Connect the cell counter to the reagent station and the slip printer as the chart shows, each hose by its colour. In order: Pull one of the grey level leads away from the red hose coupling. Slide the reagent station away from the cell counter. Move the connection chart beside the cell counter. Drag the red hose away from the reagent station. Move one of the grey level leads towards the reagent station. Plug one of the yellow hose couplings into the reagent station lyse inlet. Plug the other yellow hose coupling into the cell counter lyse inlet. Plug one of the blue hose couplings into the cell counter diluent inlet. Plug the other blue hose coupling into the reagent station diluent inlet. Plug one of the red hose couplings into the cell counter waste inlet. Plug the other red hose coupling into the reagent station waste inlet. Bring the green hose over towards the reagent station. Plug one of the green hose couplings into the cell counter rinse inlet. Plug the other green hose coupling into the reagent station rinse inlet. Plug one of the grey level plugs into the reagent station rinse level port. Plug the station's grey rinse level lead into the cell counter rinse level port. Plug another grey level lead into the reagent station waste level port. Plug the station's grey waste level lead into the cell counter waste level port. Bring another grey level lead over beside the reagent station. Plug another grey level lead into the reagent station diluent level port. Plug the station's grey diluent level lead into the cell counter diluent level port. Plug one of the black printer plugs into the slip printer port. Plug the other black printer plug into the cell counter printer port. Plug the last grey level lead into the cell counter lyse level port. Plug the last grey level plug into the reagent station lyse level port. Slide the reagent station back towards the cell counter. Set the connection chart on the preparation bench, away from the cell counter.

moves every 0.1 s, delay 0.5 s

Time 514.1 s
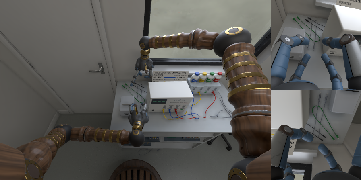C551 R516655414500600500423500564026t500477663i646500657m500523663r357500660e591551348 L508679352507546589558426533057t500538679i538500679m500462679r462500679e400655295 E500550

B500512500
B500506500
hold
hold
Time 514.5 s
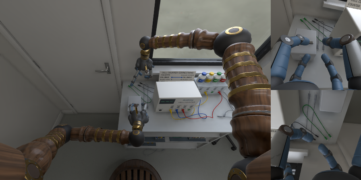C551 R516655414500600500423500564026t500477663i646500657m500523663r357500660e592551348 L508679352507546589558426533057t500538679i538500679m500462679r462500679e400655295 E500550

hold
hold
hold
R497501501500508500500 L494498500499500500500
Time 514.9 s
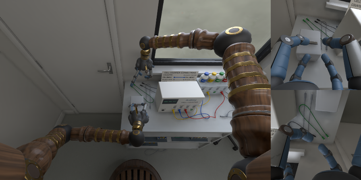C551 R516655414500600500423500564026t500477663i646500657m500523663r357500660e591551348 L508679352507546588559426533057t500538679i538500679m500462679r462500679e400655295 E500550

R495502504500516500500 L489498502
R495503505500519500500 L483497504497500501500
R494503506500519500500e486504504 L478496506496500502500
R494503505500518500500 L474495507495500502500
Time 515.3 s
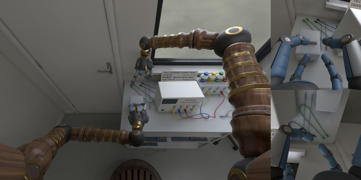C551 R516655414500600500423500564026t500477663i646500657m500523663r357500660e591551348 L507679352507546589559426534057t500538679i538500679m500462679r462500679e399655295 E500550

R495503505501518500500 L472495507494501502500e473485498
R496504504501518500500 L471494507493501503500e473484496
R496504504500519500500 L471494507493500503500e475483497
R496505504500519500500 L471495508492500503500e475482498
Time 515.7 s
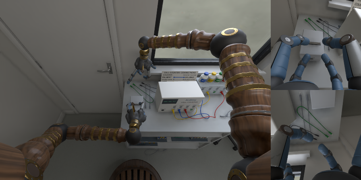C551 R514656416500600500442500582026t500477663i646500657m500523663r357500660e587552349 L501678354507550587560429536057t500538679i538500679m500462679r462500679e393651296 E500550

R497507503500518500500 L472495508492500503500e475483498
R498507502501518500500 L471494508492501503500e477482497
R499508502501518500500 L471494508492501503500
R499507501500518500500 L472494508492500503500
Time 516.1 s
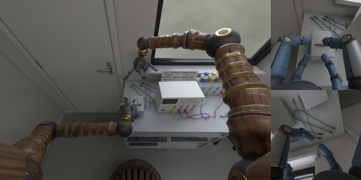C551 R512658419500600500468500595026t500477663i646500657m500523663r357500660e583554350 L488676357505558581563435543057t500538679i538500679m500462679r462500679e381644294 E500550

R500507501500518500500 L472494508492500503500
R500508500501518500500e492505502 L471494508493501503500e480480495
R500509500501518500500e492505502 L472494508493501502500e481481493
R500508500500519500500e493506502 L472495508493500502500e482481494
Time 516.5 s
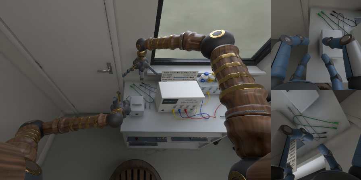C551 R510662420500600500496500600026t500477663i646500657m500523663r357500660e580555350 L475674361504568573566443549057t500538679i538500679m500462679r462500679e370635293 E500550

R500508500500519501500e493507502 L472495508494500502500e483480495
R501508499500518501500 L476495507495501502500e485482496
R501508499500518500500 L480496505496501502500e489486496
R501508499500518500500 L486497504497500501500
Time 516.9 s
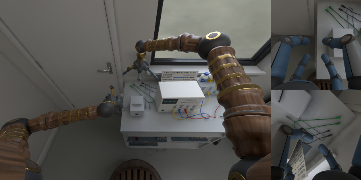C551 R510666421501600500524500597026t500477663i646500657m500523663r357500660e578557351 L462672364502576565568452555057t500538679i538500679m500462679r462500679e361626290 E500550

R501509499501518500500 L490497503
R502512499501517500500 L495498500
R502518498500514500500
R503533499500508500500e490525502
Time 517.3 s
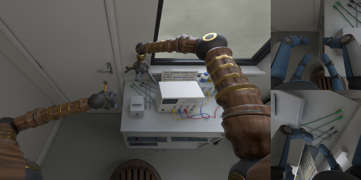C551 R510670422500600500551500586026t500477663i646500657m500523663r357500660e576558351 L451671367500581559570458558057t500538679i538500679m500462679r462500679e355619287 E500550

R503547499e487533501
R503553498e487540500 L501499500
R503554498e485543499
R504554498e483544497
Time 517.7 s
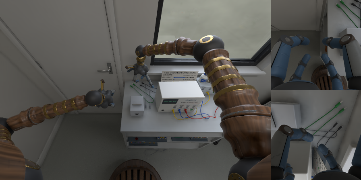C551 R510676422500600500571500570026t500477663i646500657m500523663r357500660e575562352 L448670368500582558570459558057t500538679i538500679m500462679r462500679e353617286 E500550

R504553498e481543495
R504553497
R503551498
R503541498
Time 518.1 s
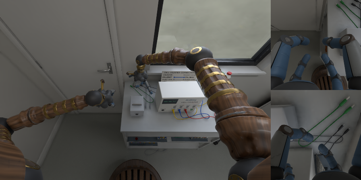C551 R511698422500600499573500569026t500477663i646500657m500523663r357500660e570577352 L448670368500582558570459558057t500538679i538500679m500462679r462500679e353617286 E500550

R501528498
R501513499
R501504498r496500496
hold
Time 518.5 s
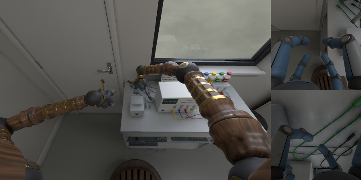C551 R512722421500600499572500569026t500477663i646500657m500523663r357500660e563596349 L448670368500582558570459558057t500538679i538500679m500462679r462500679e353617286 E500550

hold
Rt500499501m500500501r497500496
hold
Rr496500496 L503499499
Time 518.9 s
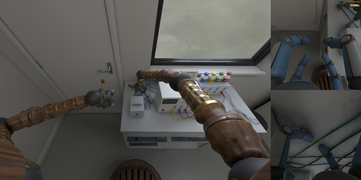C551 R512729422501600499572500569025t500478662i646500657m500523662r355500658e559603347 L448670368500582558570459558057t500538679i538500679m500462679r462500679e353617287 E500550

Rt500498501m500500501r496500495
Rr496500495
Rr496500495
Rr496500495
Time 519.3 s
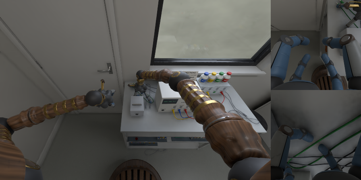C551 R512729422501600499572500569025t500478662i646500657m500523662r355500658e558603347 L448670368500582558570459558057t500538679i538500679m500462679r462500679e353617287 E500550

Rt500501501m500498501r499500498
Rt500504501m500496501r500500499
hold
Rt500504501m500496501
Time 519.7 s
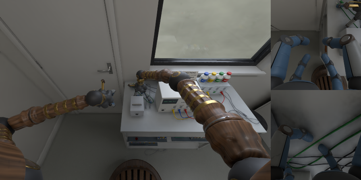C551 R512729422501600499572500569025t500477662i646500657m500522662r354500657e558603347 L449670368500582558570459558057t500538679i538500679m500462679r462500679e353617287 E500550

Rt500504501m500496501r499500499
Rt500504501m500496501
Rt500504500m500496500
Rt500504500m500496500
